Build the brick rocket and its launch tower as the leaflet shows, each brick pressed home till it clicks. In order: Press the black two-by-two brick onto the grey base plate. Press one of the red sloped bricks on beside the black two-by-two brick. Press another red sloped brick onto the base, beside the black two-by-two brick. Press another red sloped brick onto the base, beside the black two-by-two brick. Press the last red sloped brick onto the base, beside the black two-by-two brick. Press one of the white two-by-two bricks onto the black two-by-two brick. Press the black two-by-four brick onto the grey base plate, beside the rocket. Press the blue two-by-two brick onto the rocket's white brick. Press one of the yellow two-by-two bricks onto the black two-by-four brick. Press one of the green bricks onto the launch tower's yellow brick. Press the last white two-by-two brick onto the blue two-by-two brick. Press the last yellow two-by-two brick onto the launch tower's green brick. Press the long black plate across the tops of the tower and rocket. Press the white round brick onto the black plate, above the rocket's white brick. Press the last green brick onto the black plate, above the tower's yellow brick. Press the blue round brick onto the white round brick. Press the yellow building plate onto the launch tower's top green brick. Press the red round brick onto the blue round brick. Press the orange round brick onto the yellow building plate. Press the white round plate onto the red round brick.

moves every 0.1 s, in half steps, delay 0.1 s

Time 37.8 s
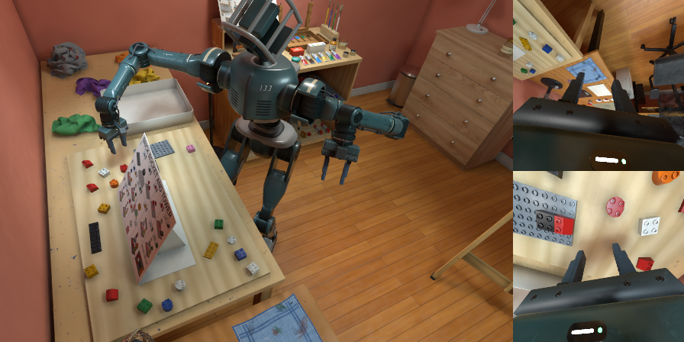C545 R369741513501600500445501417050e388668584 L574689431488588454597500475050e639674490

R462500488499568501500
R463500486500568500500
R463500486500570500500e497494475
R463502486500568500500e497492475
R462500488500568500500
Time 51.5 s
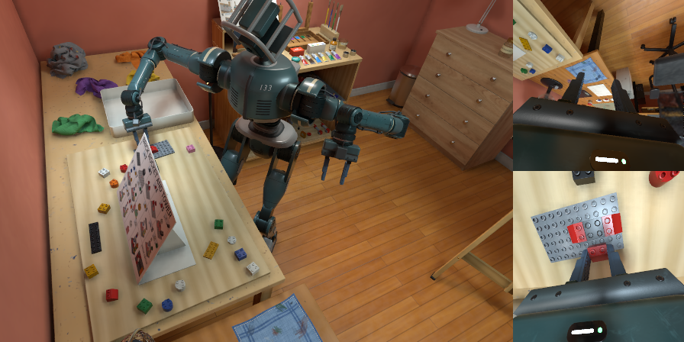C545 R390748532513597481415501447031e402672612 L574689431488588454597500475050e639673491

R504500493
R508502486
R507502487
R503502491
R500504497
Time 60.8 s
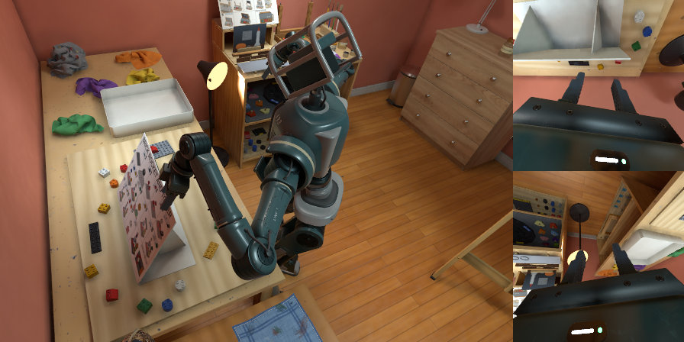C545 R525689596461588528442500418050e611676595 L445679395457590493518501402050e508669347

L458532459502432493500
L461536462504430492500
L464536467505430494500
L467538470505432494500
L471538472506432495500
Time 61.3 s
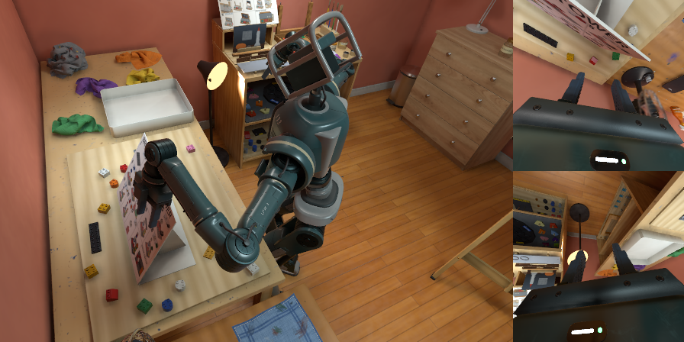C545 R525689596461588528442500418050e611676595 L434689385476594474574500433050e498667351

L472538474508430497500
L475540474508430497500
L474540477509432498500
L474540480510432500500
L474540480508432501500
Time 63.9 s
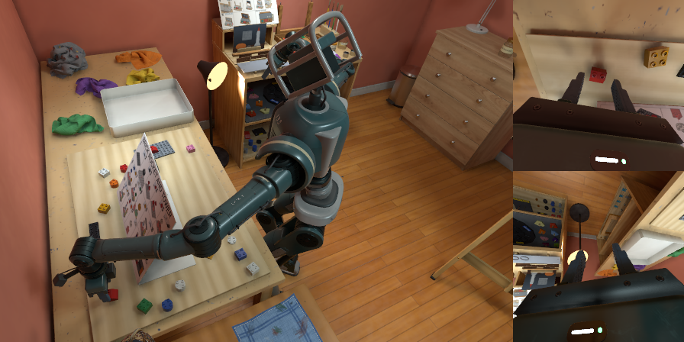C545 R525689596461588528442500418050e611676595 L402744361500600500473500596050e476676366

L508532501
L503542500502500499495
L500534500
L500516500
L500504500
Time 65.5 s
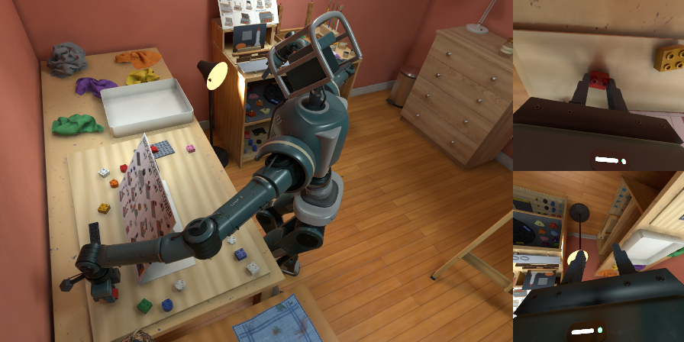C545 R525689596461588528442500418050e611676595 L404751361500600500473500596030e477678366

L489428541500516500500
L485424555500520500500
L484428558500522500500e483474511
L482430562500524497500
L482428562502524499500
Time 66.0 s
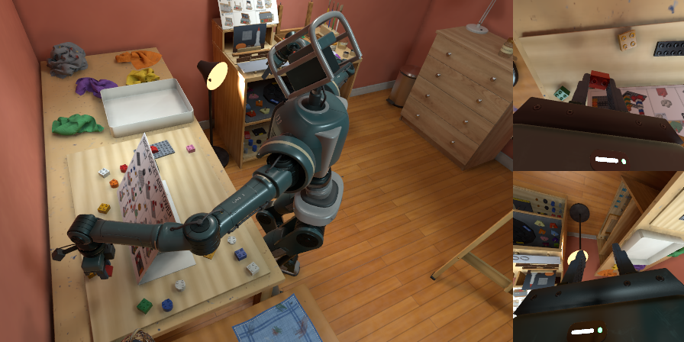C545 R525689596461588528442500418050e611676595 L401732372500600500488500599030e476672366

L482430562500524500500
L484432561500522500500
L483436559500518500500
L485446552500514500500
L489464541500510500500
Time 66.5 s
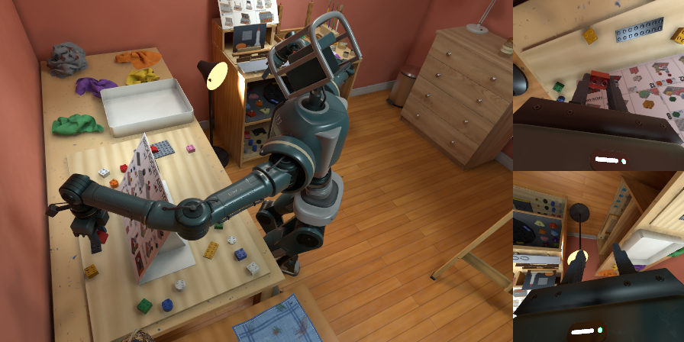C545 R525689596461588528442500418050e611676595 L396713389500600500509500600030e469667373

L491484530500506500500
L495496516
hold
hold
hold
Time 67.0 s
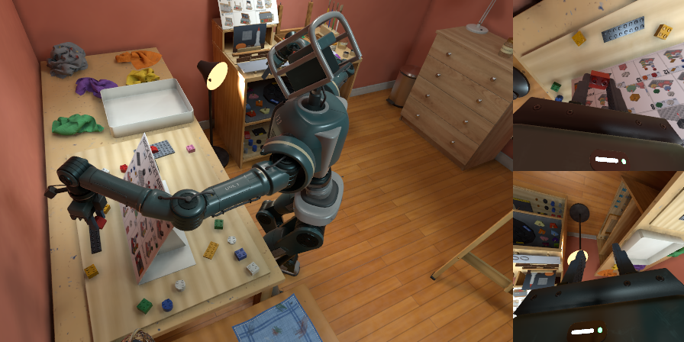C545 R525689596461588528442500418050e611676595 L394708396500600500514500599030e466665378

B501499501
B502496503
B504492506
B506487509
B508483513
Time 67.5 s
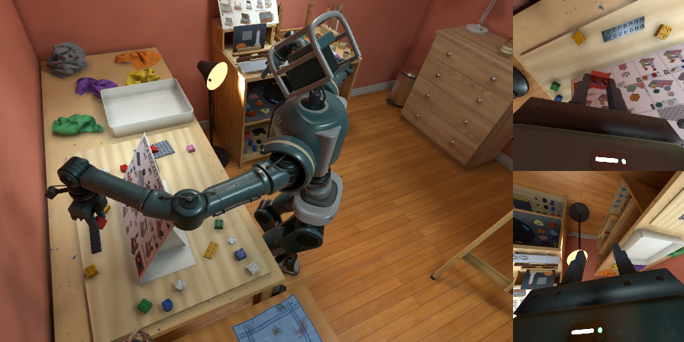C545 R524689597461588527443500418050e610676597 L395708396500600500513500599030e467665379

B510480516
B512477518
B514473520
B516470523
B517468525
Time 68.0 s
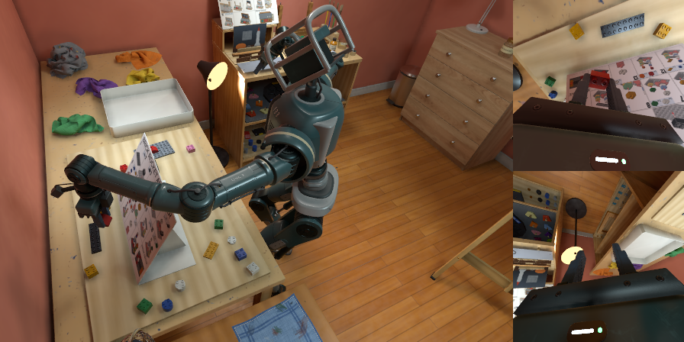C545 R515689607459588525448500414050e601676613 L398708399500600500507500600030e471665386

B518466526
B518465527
B519464528
B520463529
B520462529
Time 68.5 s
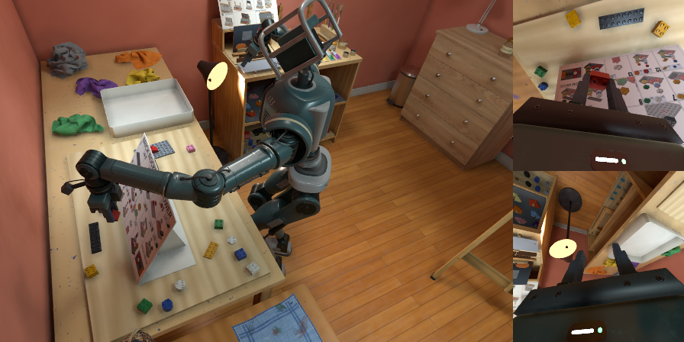C545 R498689623457588520457500410050e583676637 L403708404500600500497500600030e477665398

B519463529
B519464528
B518465527
B517467526
B516469524
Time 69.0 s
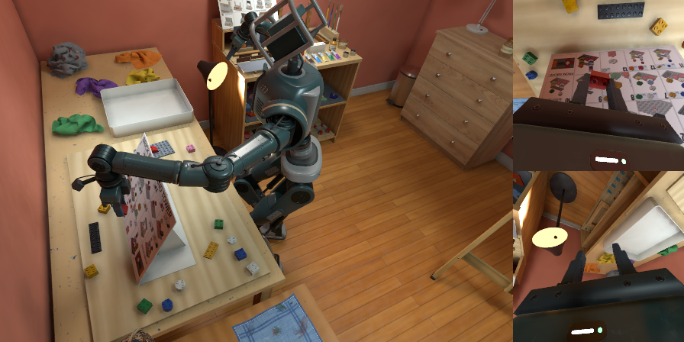C545 R478689637455588516467500406050e562676660 L408708410500600500486500599030e482665412

B515472521
B514475520
B511478517
B509481514
B507485511
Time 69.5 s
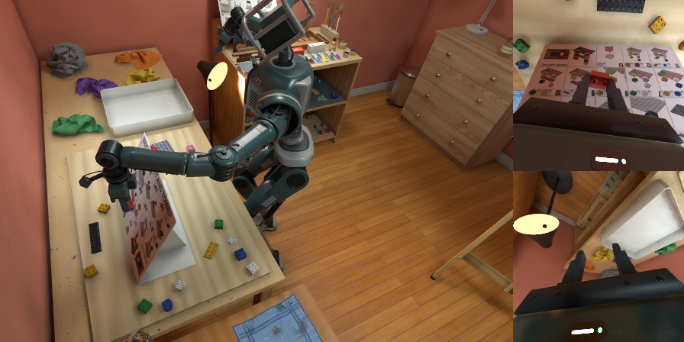C545 R463689647454588512475500403050e544676676 L411708414500600500478500598030e485665422

B506490508
B503494505
hold
hold
hold
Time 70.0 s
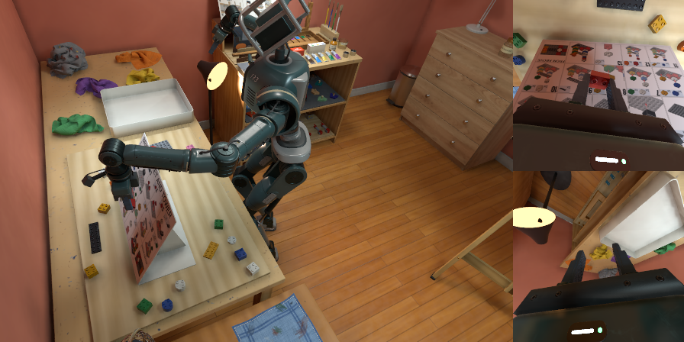C545 R458689650454588511477500403050e538676681 L412708416500600500476500597030e486665426

hold
hold
hold
E509499
E531500
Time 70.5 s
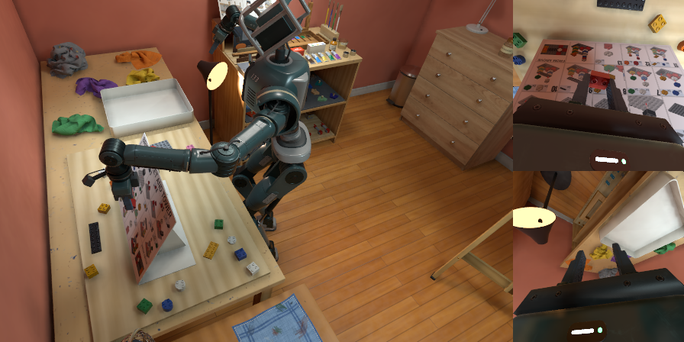C545 R458689650453588511477500403050e538676681 L412708415500600500476500597030e486665426

E563500
E597500
E623500
E639500
E643500
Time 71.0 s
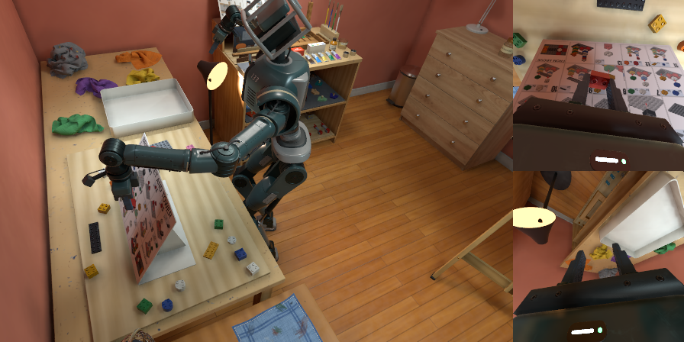C545 R458689650454588511477500403050e538676681 L412708416500600500476500597030e486665426

E634500
E612500
E579500
hold
hold
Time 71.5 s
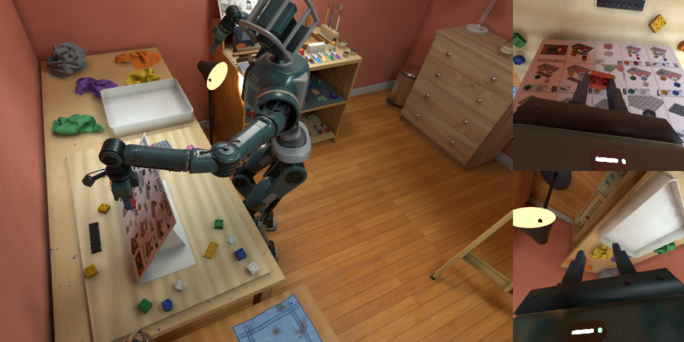C545 R458689650454588511477500403050e538676681 L412708416500600500476500597030e486665426

hold
hold
hold
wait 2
L481490515500506500500
L462480533500512500500
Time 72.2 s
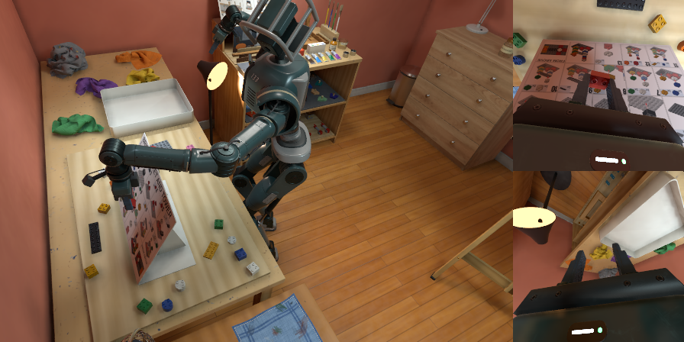C545 R458689650454588511477500403050e538676681 L412708416500600500476500597030e486665426

L446472550500518500500
L437468561500522500500
L434470570499526501500
L433474575499528501500
L440480580500528500500
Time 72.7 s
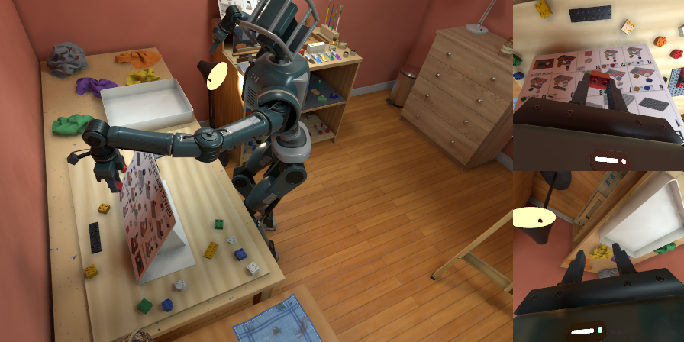C545 R458689650454588511477500403050e538676681 L398701430500600501493499600030e471661439

L447488587500530500500
L456496590499530501500
L461502593499532501500
L471510595501532501500
L479518598501532501500
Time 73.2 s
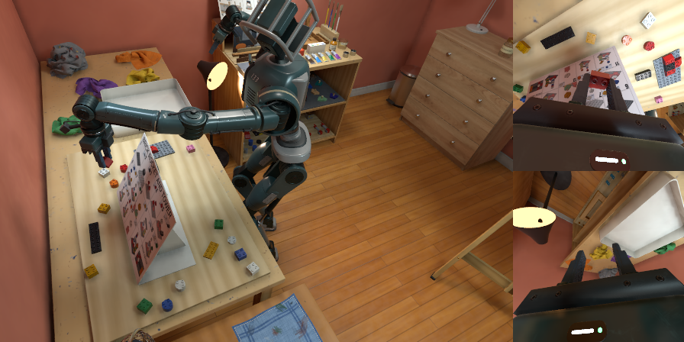C545 R458689650454588511477500403050e538676681 L384698453500600500522500598030e458658459

L489524597500532500500
L495530597501534499500
L501536595501534499500
L508542594500532500500
L516546588500532500500
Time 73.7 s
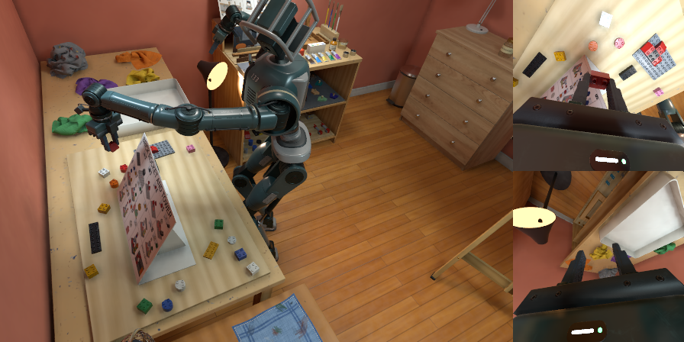C545 R458689650454588511477500403050e538676681 L381706480501600500551500586030e454662467

L521552584503532500500
L528558577503530500500
L537564572501528499500
L543566567500526500500
L544566563500526500500
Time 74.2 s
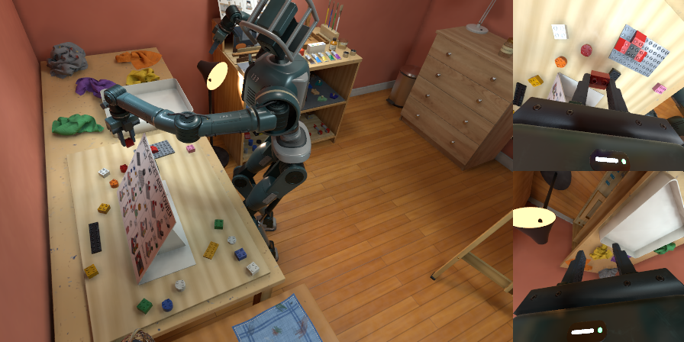C545 R458689650454588511477500403050e538676681 L388720503500600500574500567030e454670466

L542564554501522499500
L536560548501518499500
L526550534
L516542520
L508532509500500500500
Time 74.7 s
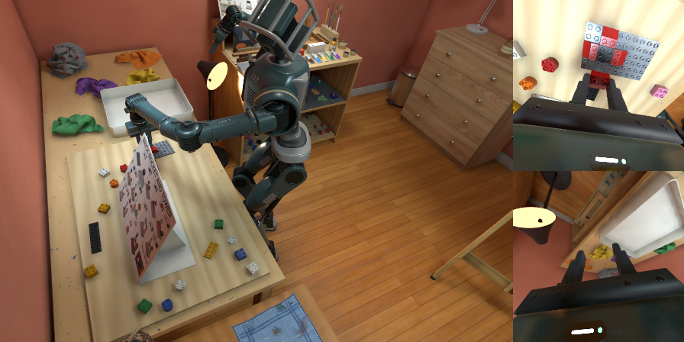C545 R458689650454588511477500403050e538676681 L398737516501600500585499553030e455679467

L503524503
L500512500
hold
hold
L497508500
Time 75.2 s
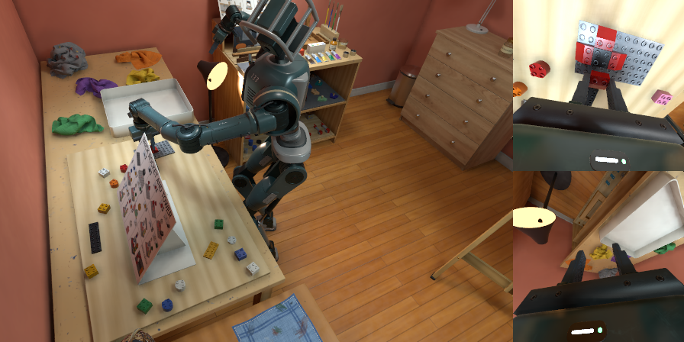C545 R458689650454588511477500403050e538676681 L399742518501600500585499553030e455681467

L493516498
L496522498501500501500
L499522499
L500520500
L498518504
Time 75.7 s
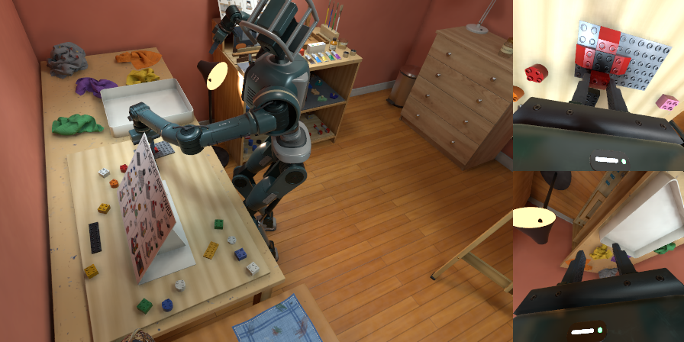C545 R458689650454588511477500403050e538676681 L398747517500600501585500553030e455683468

L498518504
L500516500
L500514500
L500514500
L501520499499500499500
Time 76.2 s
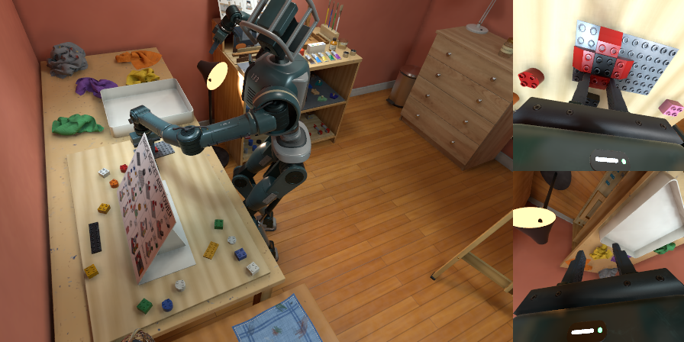C545 R458689650453588511477500403050e538676681 L398750518500600501585500553030e455685469

L506526497
hold
hold
L503512497
L501506499
L501504499
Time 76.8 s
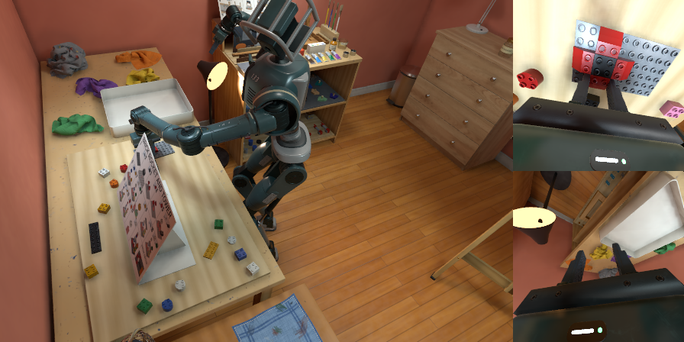C545 R458689650453588511477500403050e538676681 L398751518500600500585500553030e455685469

L501504499500500500500
hold
hold
L500502500499500499512
L500496500
L500474500500500500500
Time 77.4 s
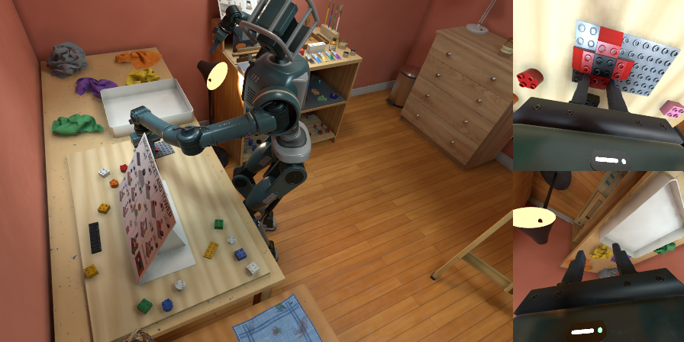C545 R458689650453588511477500403050e538676681 L398751518500600500585500553030e455685469

L504452496501496501519
L534458474500486503500
L564480451497478503500
L580494437497474503500
L583498434499474501500
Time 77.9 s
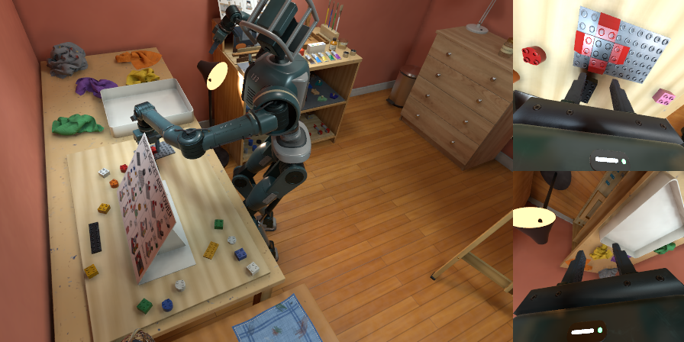C545 R458689650453588511477500403050e538676681 L405743513498600499580502560049e458682458

L583500431500474500500
L580500431500474500500
L579502427500472500500
L579502427500472500500
L578502425499470499500
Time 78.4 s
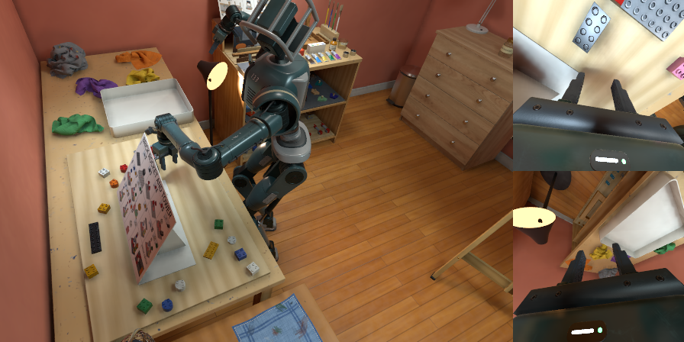C545 R458689650454588511477500403050e538676681 L427743494496600498562504578049e475681435

L575502422499470499500
L572502422500470500500
L571500423500468500500
L569500422500468500500
L567500419500468500500
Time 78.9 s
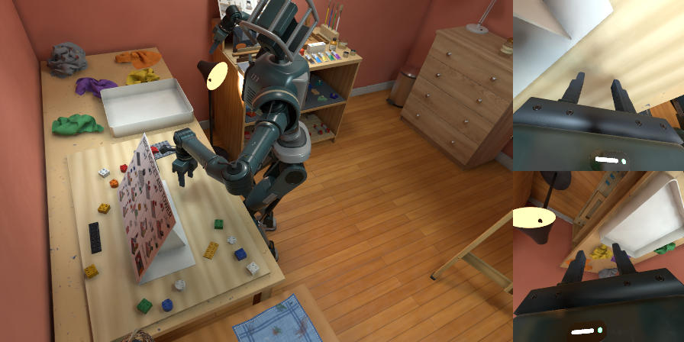C545 R458689650453588511477500403050e538676681 L447743473496600497537504593049e499678419

L567500419503468500500
L565500418503468500500
L564498416500468500500
L564498416500468500500
L563500417501468499500e596470509
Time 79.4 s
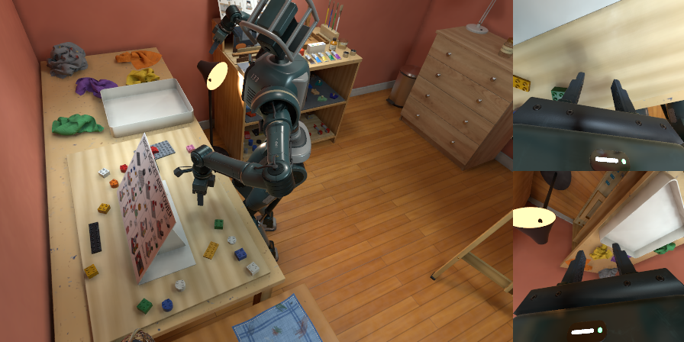C545 R458689650453588511477500403050e538676681 L465743450496600497508503600049e529669413

L561500416501468499500e591474516
L560498415501468501500e584478523
L561500416500468500500
L561500416500468500500
L563500417501470499500
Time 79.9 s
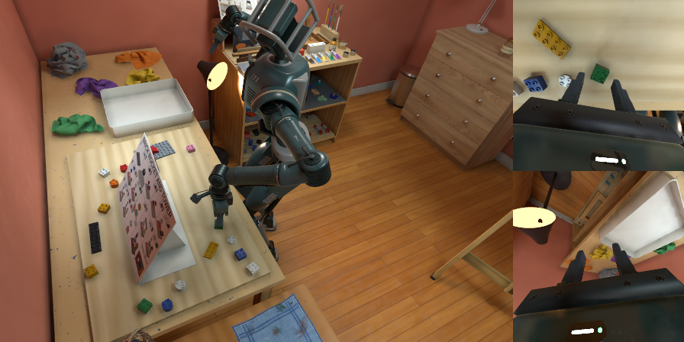C545 R458689650454588511477500403050e538676681 L482743427496600497477502597049e554661418

L564500416501472499500
L564500416501472499500e547492524
L564500416501472499500e539498521
L564502419501472499500e530496518
L562502426501474499500e521496514
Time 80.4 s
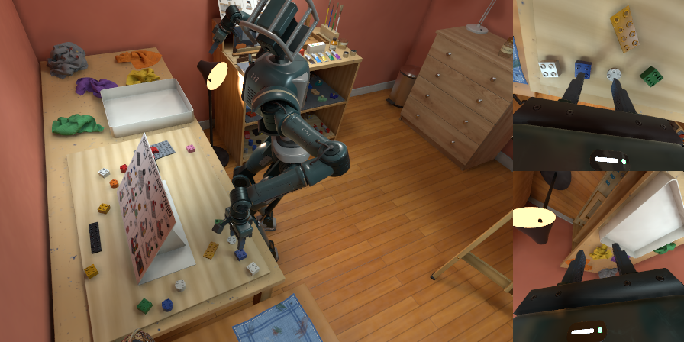C545 R458689650453588511477500403050e538676681 L500743404498600498451500587049e567657425

L558504433501476499500e512504508
L544506448500482497500
L532506464502486496500
L518502481
hold
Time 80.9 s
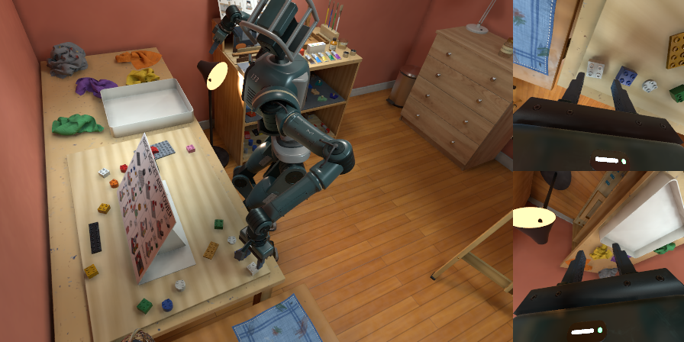C545 R458689650453588511477500403050e538676681 L513744388500600500435500576049e570658426

hold
hold
L493508495499500501500
L488518492499500501496
L492534494
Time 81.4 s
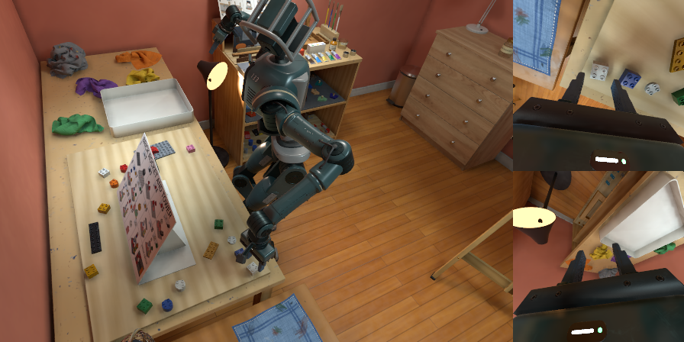C545 R458689650453588511477500403050e538676681 L513745386500600500434500576049e570658426

L497544497500500500494
L500534500
L500516500
hold
hold
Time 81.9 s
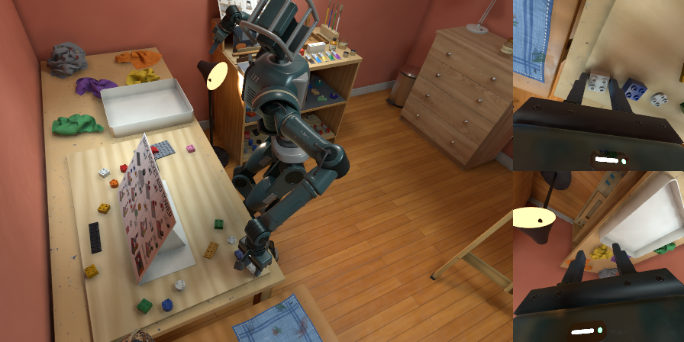C545 R458689650454588511477500403050e538676681 L512753386500600500434500576040e566660424

L500500500500500500460
hold
hold
hold
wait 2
L491478508499502501500
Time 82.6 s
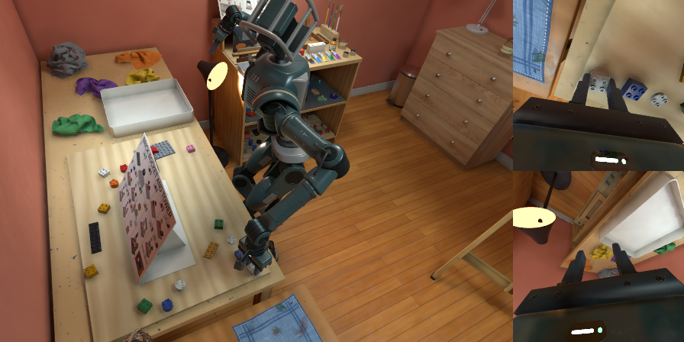C545 R458689650454588511477500403050e538676681 L512753386500600500434500576030e566660424

L479456519499508501500e514494509
L460452542501516501500
L441458563501522501500
L433466575500528500500
L433472581500530500500e482500489
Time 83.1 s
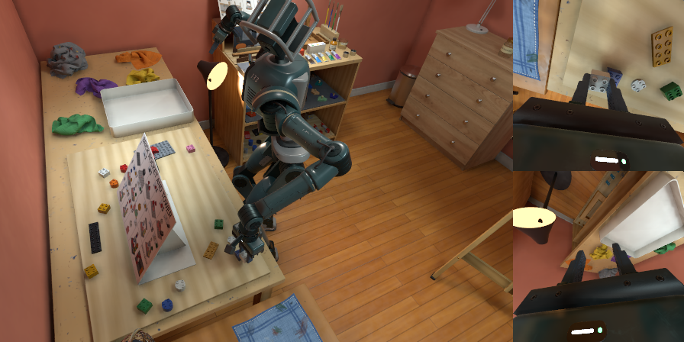C545 R458689650454588511477500403050e538676681 L504743394498600499443500582030e567658425

L436478584500530503500e481508488
L436480587501532501500e474510483
L437484585500532500500
L437490588500532500500
L439492590500532500500
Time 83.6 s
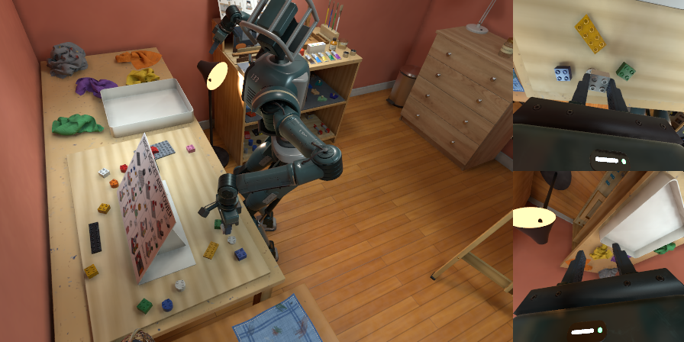C545 R458689650454588511477500403050e538676681 L486737417498600499470500595030e560659420

L440494588500532500500
L437496588500532500500
L439498587500532500500
L437500588500532500500
L437502588500532500500
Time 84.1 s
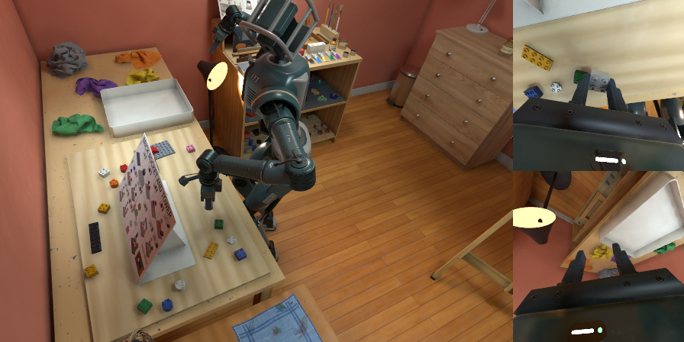C545 R458689650454588511477500403050e538676681 L469736442498600499500501600030e539665414

L436504587500532500500
L434504585501532501500
L432504585501530501500e389530521
L433504584500530500500e386520532
L432504582499530501500e391520541
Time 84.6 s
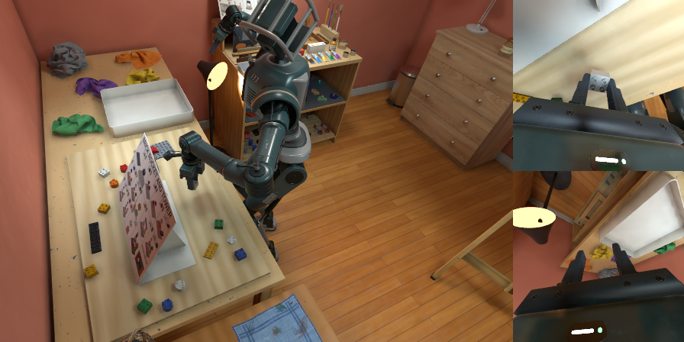C545 R458689650453588511477500403050e538676681 L452736466498600500529501596030e509675416

L430504581499528501500
L428506581500528500500
L425504581500528500500
L425504578500526500500
L424504576500526500500
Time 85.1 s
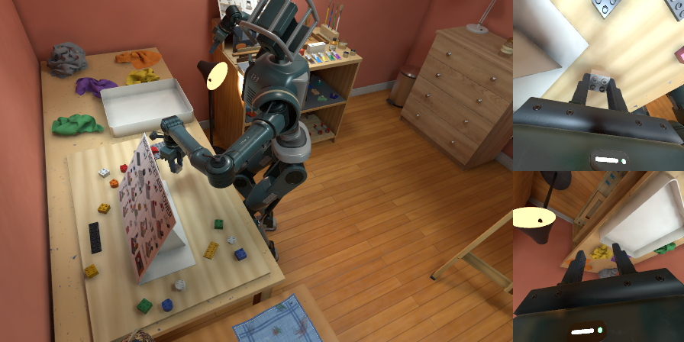C545 R458689650454588511477500403050e538676681 L432738488498600500554501584030e481680430

L422506575501526501500
L421504573501526501500
L419504572501524501500
L418504570501524501500
L421504565499524501500
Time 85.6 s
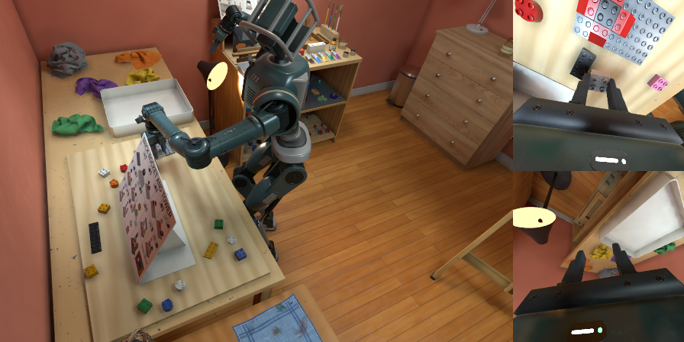C545 R458689650454588511477500403050e538676681 L411739509499600500573500569030e462682452

L428504558499522501500
L442504546501518501500
L459506530501514501500
L478512515500508500500
L493518504
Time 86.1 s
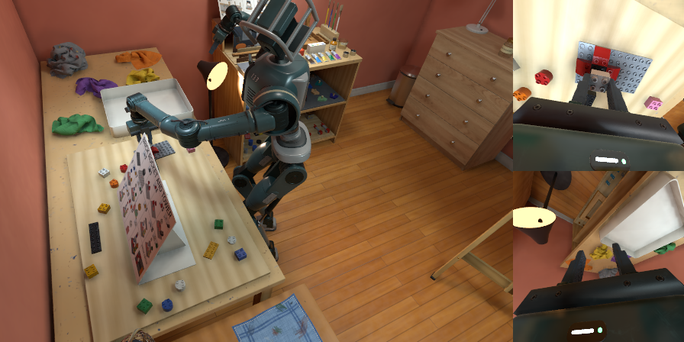C545 R458689650454588511477500403050e538676681 L395740524500600500584500554030e453681475

L499514499
L500506497
hold
hold
L504502496500498500500
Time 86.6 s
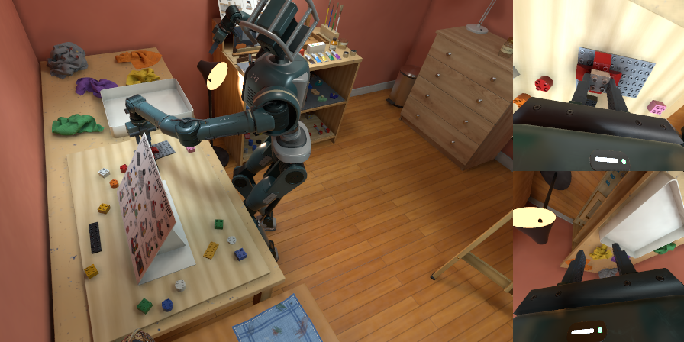C545 R458689650454588511477500403050e538676681 L394743524500600500585500553030e453682477

L507504493500496500500
L506506495500496500500
L504504496500496500500
L503504497
L500506500
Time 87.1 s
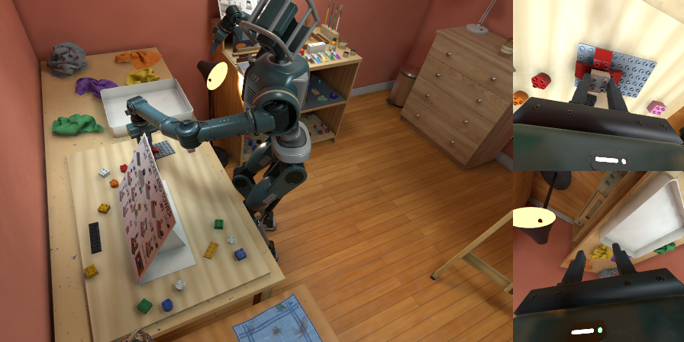C545 R458689650454588511477500403050e538676681 L395744523500600500583500555030e453683475

L500508500
L500510500
L500512500
L500514500
L501520499
